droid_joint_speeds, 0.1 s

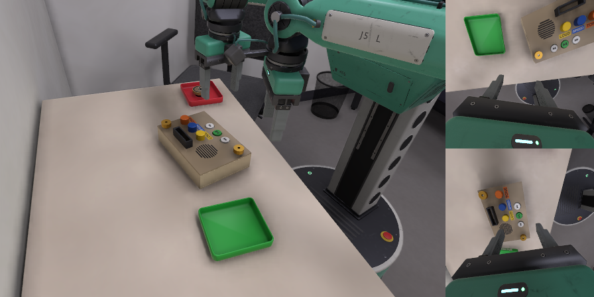R joints 95 34 -83 106 96 -98 -18, 542 -110 170, 1 0 -100, -100 -2 -1, 70. L joints 106 26 -97 105 104 -87 -133, 527 52 171, 0 0 -100, -51 -86 0, 70. Torso joints 496. Base. Camera 902 397 506, -46 -62 -63, -83 56 6

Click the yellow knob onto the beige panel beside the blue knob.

done
